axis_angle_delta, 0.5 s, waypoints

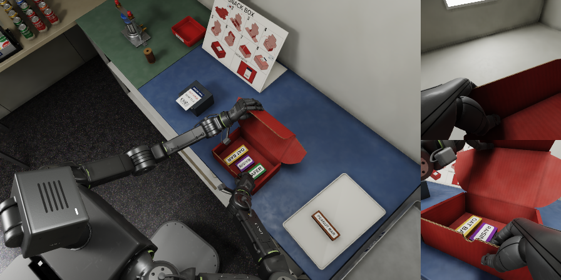R 486 -129 899, 10 55 -83, 99 -17 1, 0, tips 12 34 105, 17 44 106, 3 45 105, -10 45 102, -24 44 92. L 706 -80 1069, 72 -65 -25, -28 6 -96, 0, tips 13 -34 103, 18 -46 105, 2 -43 105, -11 -43 102, -24 -42 93. Base. Camera 223 -360 1979, 27 35 -90, 61 -78 -12

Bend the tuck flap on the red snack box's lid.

right position: 0.1 0.0 -0.1; rotation: 0.47 0.54 -0.70 0.2; gripper: 0.7; thumb: 0.0 -0.6 0.0; index: -0.1 0.6 0.0; middle: 0.0 0.5 0.0; ring: 0.0 0.5 0.0; little: 0.0 0.5 0.0
left position: -1.4 0.8 0.5; rotation: 0.15 0.99 0.05 5.8; gripper: 0.6; thumb: 0.0 0.5 0.0; index: 0.1 -0.5 0.0; middle: 0.0 -0.6 0.0; ring: 0.0 -0.6 0.0; little: 0.0 -0.5 0.0
base: 0.0 0.0 0.0
